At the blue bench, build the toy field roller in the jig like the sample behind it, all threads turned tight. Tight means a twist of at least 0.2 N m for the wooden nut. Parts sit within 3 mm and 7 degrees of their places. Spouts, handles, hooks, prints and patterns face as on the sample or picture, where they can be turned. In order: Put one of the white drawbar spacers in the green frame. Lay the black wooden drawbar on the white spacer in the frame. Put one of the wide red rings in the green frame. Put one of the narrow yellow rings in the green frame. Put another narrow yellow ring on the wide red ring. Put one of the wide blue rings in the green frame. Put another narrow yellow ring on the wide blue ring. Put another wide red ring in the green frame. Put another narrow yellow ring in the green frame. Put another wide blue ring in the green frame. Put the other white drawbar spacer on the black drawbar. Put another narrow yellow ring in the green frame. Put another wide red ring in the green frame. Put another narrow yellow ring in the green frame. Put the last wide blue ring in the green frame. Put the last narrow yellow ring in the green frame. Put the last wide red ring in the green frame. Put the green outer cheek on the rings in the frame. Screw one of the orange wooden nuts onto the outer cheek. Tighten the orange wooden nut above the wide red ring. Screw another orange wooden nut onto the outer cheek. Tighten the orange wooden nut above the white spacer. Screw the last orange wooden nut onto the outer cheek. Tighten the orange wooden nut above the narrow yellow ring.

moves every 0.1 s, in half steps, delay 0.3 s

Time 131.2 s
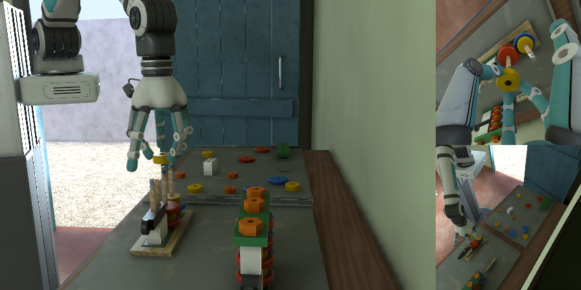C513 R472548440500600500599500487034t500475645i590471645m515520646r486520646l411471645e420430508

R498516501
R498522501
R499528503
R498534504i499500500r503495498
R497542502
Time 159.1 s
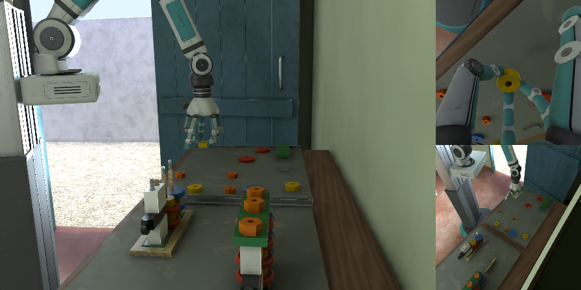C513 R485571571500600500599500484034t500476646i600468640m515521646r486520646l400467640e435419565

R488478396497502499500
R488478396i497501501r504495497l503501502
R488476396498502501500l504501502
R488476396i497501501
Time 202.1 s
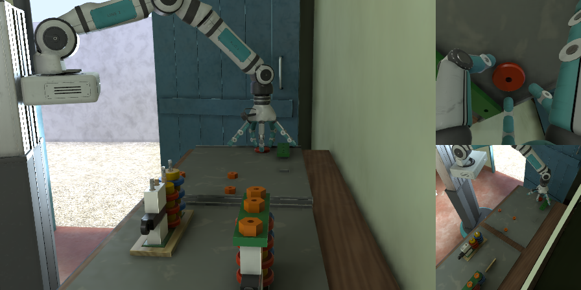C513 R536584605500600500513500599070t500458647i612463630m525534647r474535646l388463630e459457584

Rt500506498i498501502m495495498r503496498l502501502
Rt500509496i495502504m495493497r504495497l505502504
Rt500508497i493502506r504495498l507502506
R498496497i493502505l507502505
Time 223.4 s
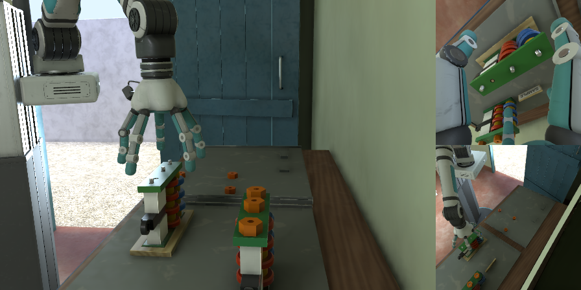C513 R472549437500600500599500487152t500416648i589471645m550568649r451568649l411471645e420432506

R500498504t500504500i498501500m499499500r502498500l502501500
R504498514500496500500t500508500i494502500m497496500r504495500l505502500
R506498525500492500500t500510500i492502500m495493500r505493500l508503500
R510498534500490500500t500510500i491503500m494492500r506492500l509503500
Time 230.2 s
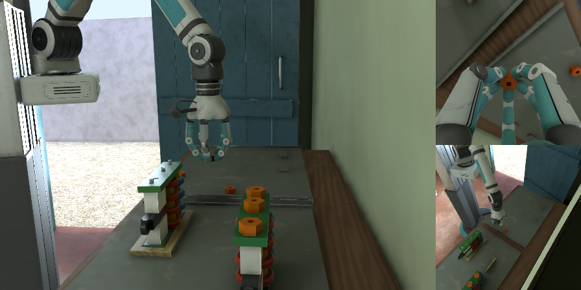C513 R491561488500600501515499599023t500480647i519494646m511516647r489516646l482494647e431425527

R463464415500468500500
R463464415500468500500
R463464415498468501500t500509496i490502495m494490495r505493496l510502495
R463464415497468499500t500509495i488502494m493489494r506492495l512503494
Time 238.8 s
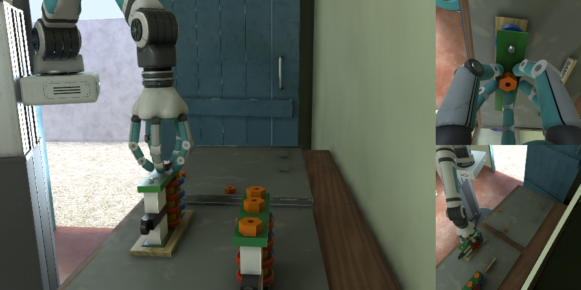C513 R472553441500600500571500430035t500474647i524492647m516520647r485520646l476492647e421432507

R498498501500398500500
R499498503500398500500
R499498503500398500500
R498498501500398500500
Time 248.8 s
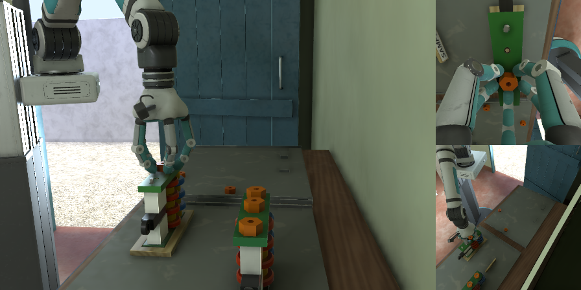C513 R472553440500600500456500590032t500476646i523492646m513519647r486519646l477492646e421432506

R498498501500552500500t500499500i499501500m499498499r500499500l501500500
R499498503500586500500t500503498i495502497m496494497r503496497l505501497
R497498502500600500500t500506496i491504494m492490494r505492494l509502494
R498498501500602500500t500509496i489503494m492490494r506491494l512502493
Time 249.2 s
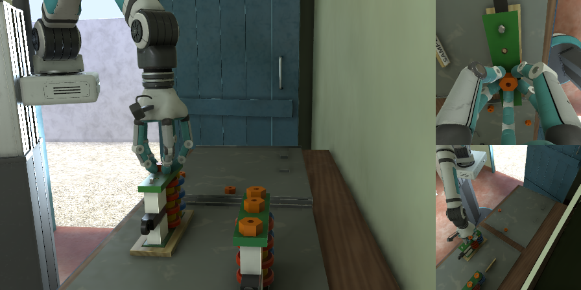C513 R472554440500600500475499597026t500479647i521493647m512517647r488516647l481494647e421432506

R498498501498604501500i491503495r505493495l511502494
R498496501498604501500i491502496m493492495r505493496
R498496501499602498500
R498498501499602498500
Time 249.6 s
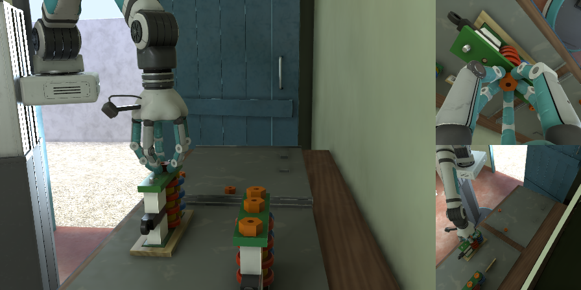C513 R472554440500600501541500591023t500479646i519494645m511515646r489515645l481495646e421432506

R498496501500604500500
R498496501500604500500
R498498501500602500500
R499498503500602500500t500508496r504493496l511500495
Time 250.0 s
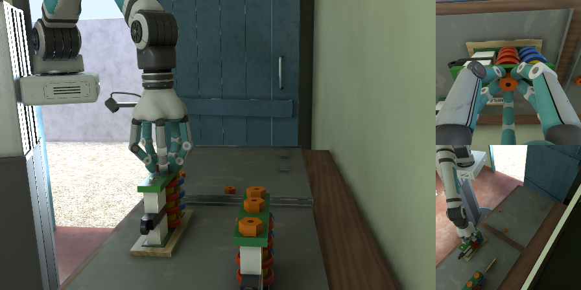C513 R472554440500600500597500525023t500479646i519494645m511515646r489515645l481495646e421432506

R499496503500604500500
R498498504500604500500
R497498502499602498500
R497498502499602498500
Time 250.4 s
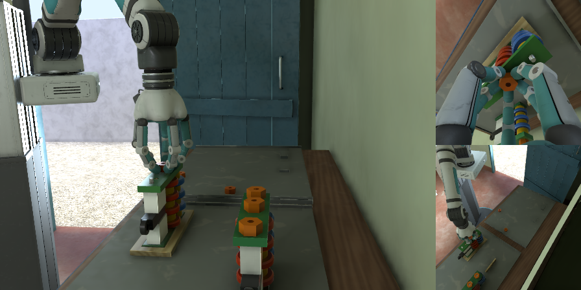C513 R472554440500600500586500449023t500479646i519494645m511515646r489515645l481495646e421432506

R499498503500604500500i491501496m493492495l512500494
R499498503500604500500
R499498503500602500500
R499498503500602500500
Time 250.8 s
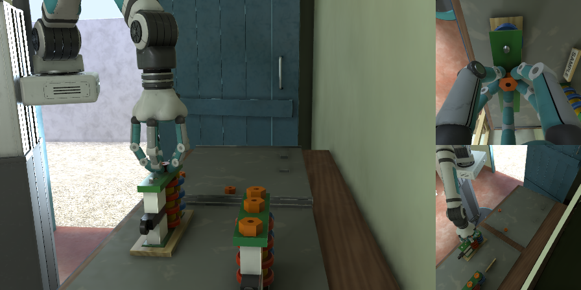C513 R472554440500600500524500403023t500479646i519494646m511515646r489515645l481495646e421432506

R499498503500604500500
R498498504500604500500
R497498502500602500500
R498498501500602500500
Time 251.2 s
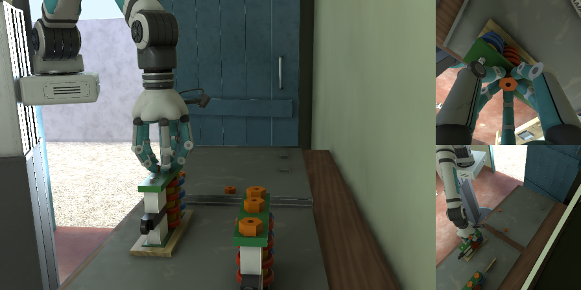C513 R472554440500600500457500410023t500479646i519494646m511515646r489515645l481495646e421432506

R499498503500604500500
R499498503500604500500i490500495m492493495
R499498503500604500500
R498498501500604500500
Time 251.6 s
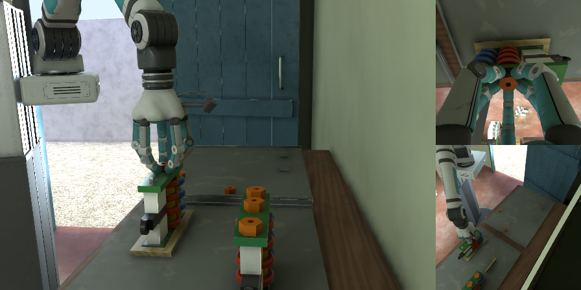C513 R472554440500600500406500467023t500479646i519494646m511514646r489515645l481495646e421432506

R498498501500602500500t500509495m492494495l512499494
R498498501500576500500
R498498501498534501500i490501495m492494495r503494497l511498495
hold
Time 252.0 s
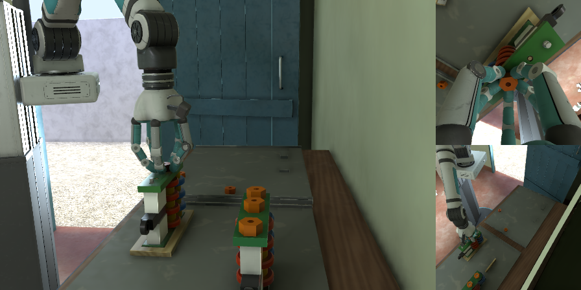C513 R472554440500600501415500553024t500477647i519493646m511515646r490515645l482495645e421432506

Ri489500495r502495498l509499496
Rm492493495l508500496
Rt500505498i495500498m496496498r501498499l504500499
Rt500499500i500500501m500499500r500500499l500499500
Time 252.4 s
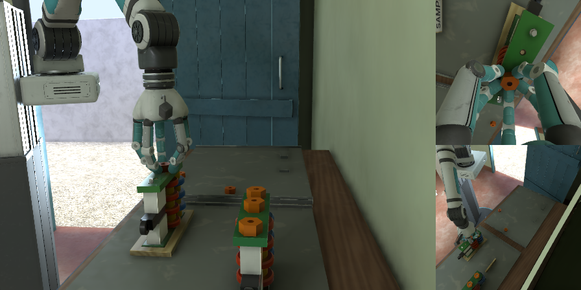C513 R472554441500600500424500564026t500476647i521494646m512516647r490516645l483494646e421432506

Ri501500500m500501500r500501500
R497498499500500500500t500499500m501501500r500501500l499500500
R498498501500496500500t500499500i501499500r499501500
R498496501500488500500t500498500i502499500m501501500r499501500l499499500
R498494501500460500500l499499499
R497494502500426500500t500500499l499499499
R497496502500404500500t500501500
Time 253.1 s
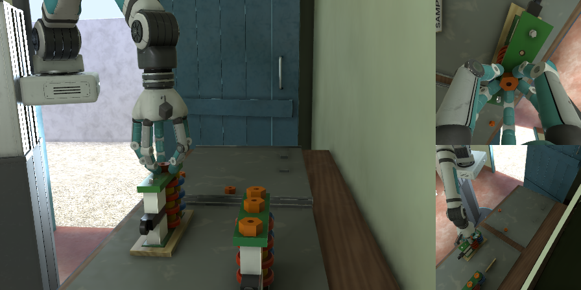C513 R472554440500600500422500563029t500474647i522494646m513517647r489517645l481494646e421432506

R498498501500398500500
R498498501500398500500
R499498503500398500500
R499498503500396500500l501500500
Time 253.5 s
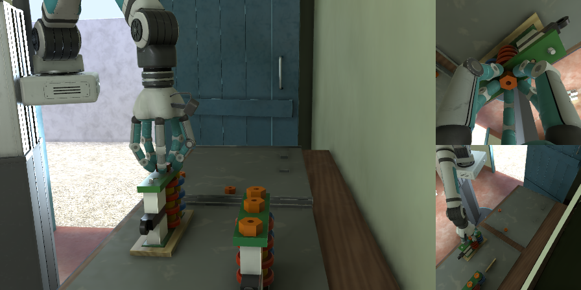C513 R472553440500600500400500509031t500474647i523493646m513518647r488518646l480493645e421432506

R498498501500396500500m501502500r499502500l499500501
R498498501500398500500m502502500r498502500l498500501
R498498501502398499500m502502499
R498498501502398499500
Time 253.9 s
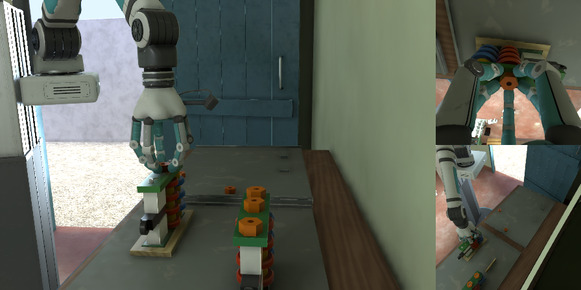C513 R472553440499600500424500435031t500474647i524493646m513519647r488518646l480493645e421432506

R498498501500398500500i501499500l499500500
R499498503500396500500l498500500
R499498503500396500500r499501501
R498498501500398500500
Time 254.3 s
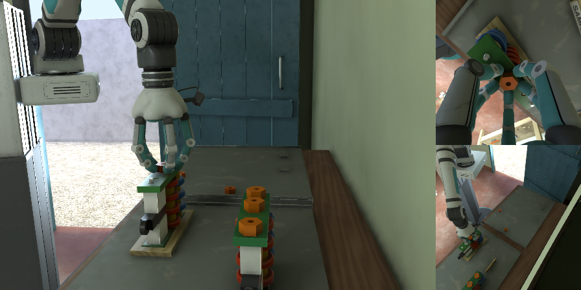C513 R472553440500600500492500400034t500474647i524493646m515521646r486520646l478493646e421432506

R497498502500398500500r499501501l499499501
R497498502500398500500
R498498501500398500500
R498496501500396500500
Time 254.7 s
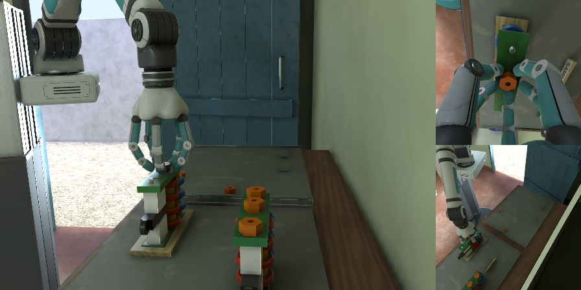C513 R472553440500600500572500431035t500474647i524492646m515521646r486520647l476492646e421432506

R499498503500396500500
R499498503500398500500
R498498501500398500500
R498498501500398500500
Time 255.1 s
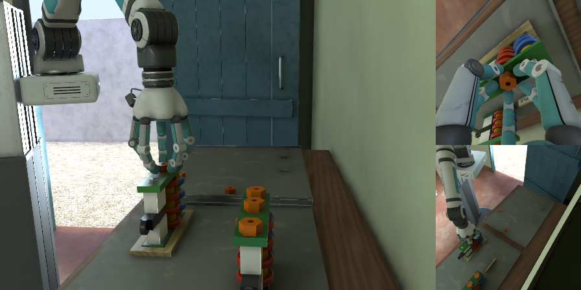C513 R472553440500600500600500503036t500474647i524492646m515521646r485521647l476492647e421432506

R498498501500398500500
R498498501500396500500
R498498501499396498500
R499498503499398498500
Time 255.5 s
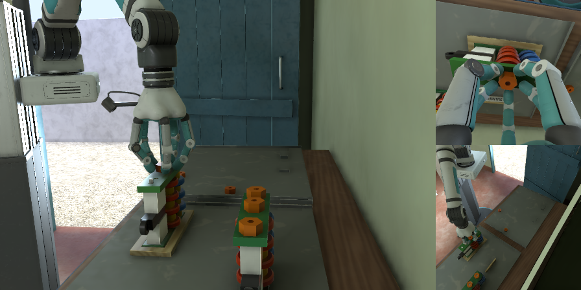C513 R472553440500600500568500573036t500474647i524492646m515521646r485521647l476492647e421432506

R498498504500398500500
R498498501500398500500
R498498501500410500500
R498498501500450500500
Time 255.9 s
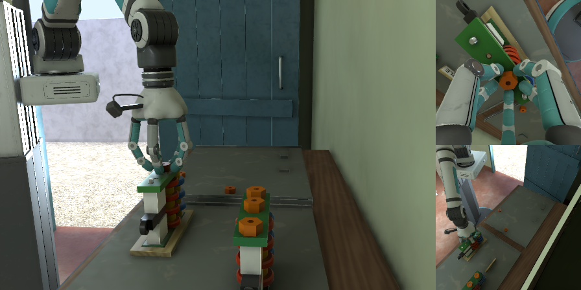C513 R472553440500600500496500600036t500474647i524492646m515521646r485521647l476492647e421432506

hold
R498496501500498500500
hold
hold
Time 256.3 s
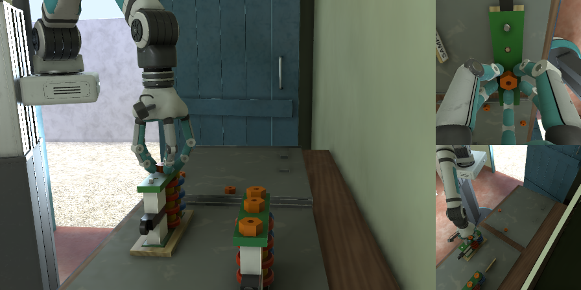C513 R472553440500600500456500590036t500474647i524492646m515521646r485521647l476492647e421432506

R497500502t500504500i498500501m499499501r501498500l503501500
R498502501t500506500i496501501m497496501r503496500l505502500
Rt500506500i495501500r503496500l505502500
R498500501500502500500t500506500i494502500m496495500r503495500l506502500
R498498504500508500500t500502499i497501499m498498499r501498499l502501499
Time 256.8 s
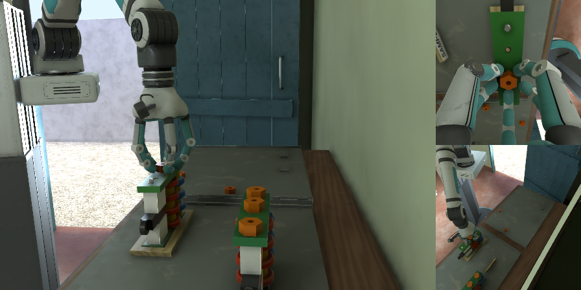C513 R472553440500600500455500589033t500476647i524492647m515521647r486520647l477492647e421432506

R497498502500520500500t500504497i494502496m496495496r504494496l506502496
R498500501500554500500t500508495i490504494m493491494r506491494l510503494
R498498501499586498500t500506497i493503496m495494496r505493496l508503496
R499496503499600498500t500506497i493503496m494494496r505492495
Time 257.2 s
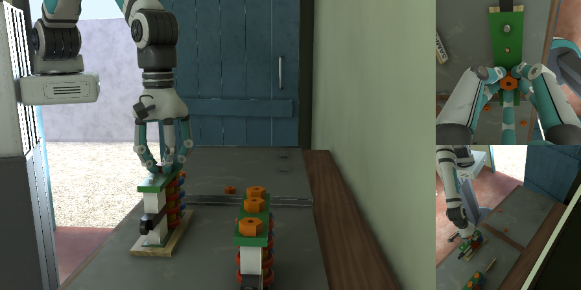C513 R472553440500600500458500591026t500480648i520493647m513517648r488517648l481494647e421432506

R498496501500604500500t500507496i491504495m493493495r506491494l509503495
R498498501500604500500t500508496i490504495m492492495r507490494l510503495
R498496501500602500500
R498496501500602500500
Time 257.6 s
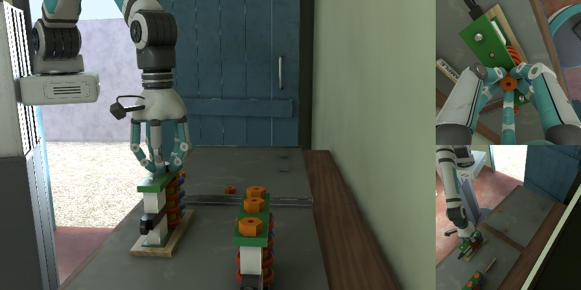C513 R472554440500600500513500599024t500481646i518493646m513516646r488517646l482494646e421432506

R498498501500604500500
R499496503500604500500
R499496503500602500500
R498498501500602500500
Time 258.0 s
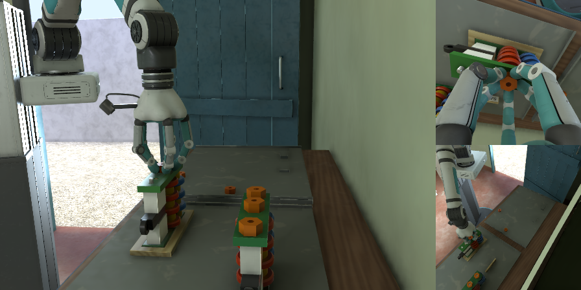C513 R472554440500600500580500560024t500481646i518494646m512516646r488517646l482494646e421432506

R497498502500604500500
R497498502500604500500t500506497i492504496m493494496r506491495l508502496
R499498503500602500500t500505498i494503497m494496497r504493496l507502497
R499498503500602500500
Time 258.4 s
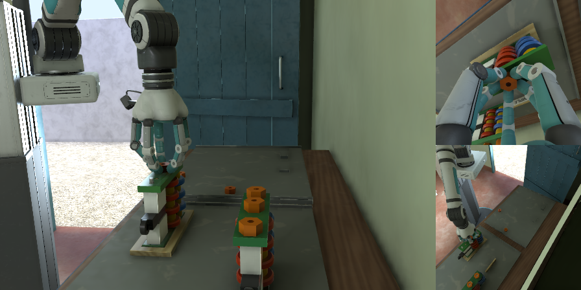C513 R472554440500600500599500486023t500481646i518494646m512516646r488517646l482494646e421432506

R498498501500604500500
R498498501500604500500r505492496
R498498501499604498500
R498498501499604498500
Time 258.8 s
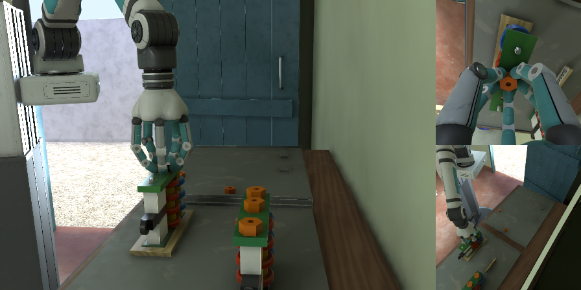C513 R472554440500600500551500414024t500481646i518494646m512516646r488517646l482494646e421432506

R498498501500602500500
R498498501500602500500
R499498503500604500500
R498498501500604500500
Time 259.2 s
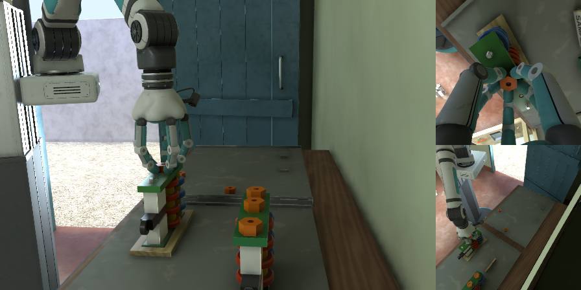C513 R472554440500600500475500403024t500481646i518494646m512516646r488517646l482494646e421432506

R498498501500602500500
R498498501500602500500
R498498501500604500500
R498498501498604501500
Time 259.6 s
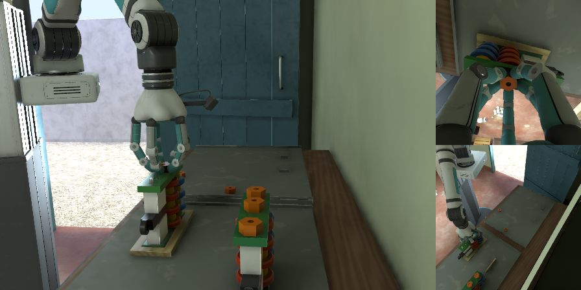C513 R472554440500600500419500441024t500481646i518494646m512516646r488517646l482494646e421432506

R498500501498604501500
R498500501500602500500
R497500502500576500500i495504497m493496497l507502496
R497500502500534500500
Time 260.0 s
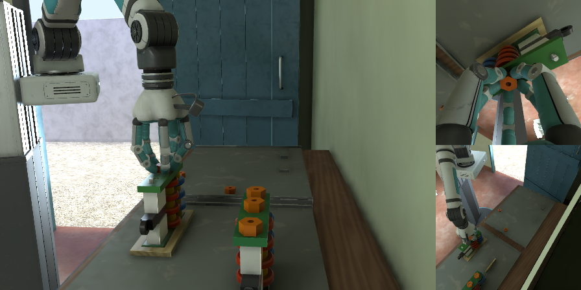C513 R472554440500600500403500526024t500481646i518494646m512516646r488517646l482494646e421432506

Rt500506497i493504496m491495496r506491495l509502495
Rt500507496i491504495m491494494r507489493l510503494
Rm491493495r507490494l510504495
R499498503t500503499i496502498m496497498r503495498l505502498
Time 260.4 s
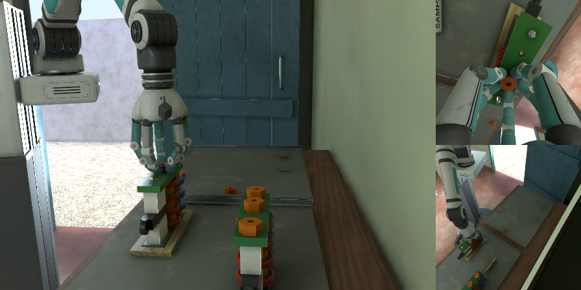C513 R472554440500600500424500565024t500481646i518494646m512516646r488517646l482494646e421432506

Rt500500501i501500500m500500501r500501500l499500500
Rt500499500m501501500
Rt500499500i501500500r500501500l499500500
R498498501500480500500t500499500i501500500m501501500r500501500l499500500
R498496501500448500500t500498500i502499500m501502500r499501500l498500500
R497496502499422498500t500495500i504499500m502503500r497504500l496499500
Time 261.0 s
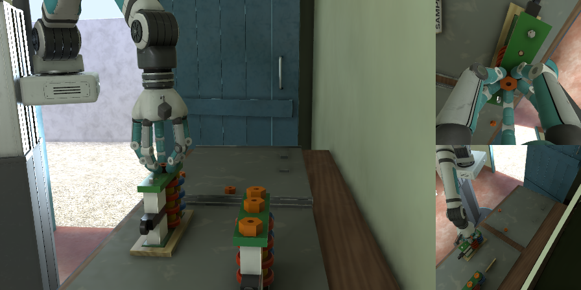C513 R472554440500600500424500565026t500480647i520494646m513517647r487518647l481493646e421432506

R497494502499406498500i503499500r498503500l496499500
R498494501500400500500t500498500r499501500l498499500
R500496500500398500500t500499500l499500500
R498498501500398500500i501500500
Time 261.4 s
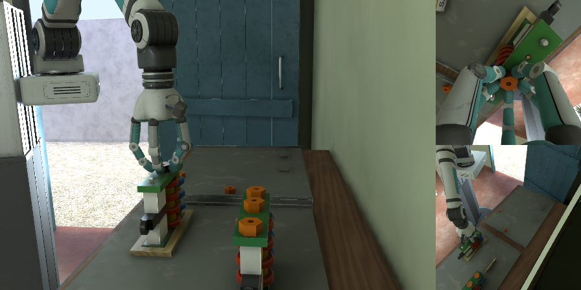C513 R472554440500600500403500525032t500477647i522493646m514519646r486520647l478492646e421432506

R498498501500398500500l499500500
R499498503500398500500
R499498503500396500500
R498498501500396500500
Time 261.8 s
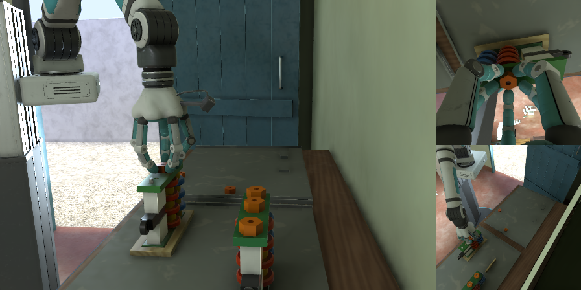C513 R472553440500600500414500450035t500475647i524493646m515520647r485521647l477492646e421432506

R498498501500398500500
R498498501500398500500
R498498501500398500500
R498498501500398500500
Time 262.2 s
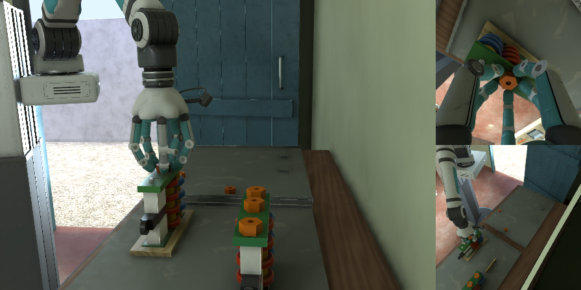C513 R472553440500600500475500403035t500475647i524493646m515520647r485521647l476492646e421432506

R497498502500396500500
R498498504500396500500
R499498503500398500500
R500498500500398500500
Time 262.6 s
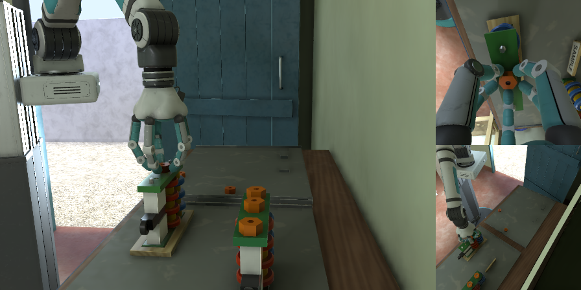C513 R472553440500600500551500414035t500475647i524493646m515520647r485521647l476492646e421432506

R498498501500398500500
R498498501500398500500
R498498501500398500500
R498498501500396500500
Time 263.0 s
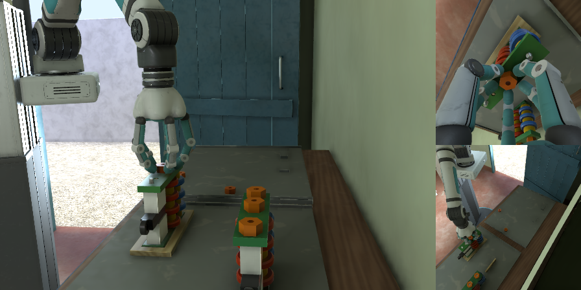C513 R472553440500600500597500476035t500475647i524493646m515520647r485521647l476492646e421432506

R497498502500396500500
R498498504500398500500
R499498503500398500500
R498498501500398500500
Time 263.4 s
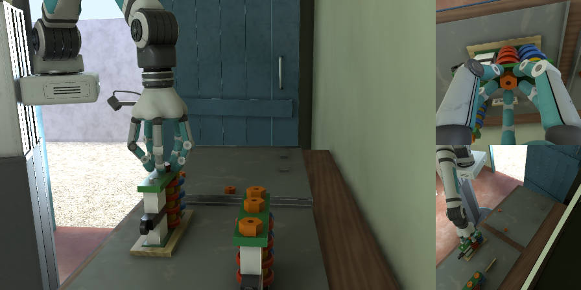C513 R472553440500600500590500544035t500475647i524493646m515520647r485521647l476492646e421432506

R498498501500418500500
R498498501500458500500
hold
hold
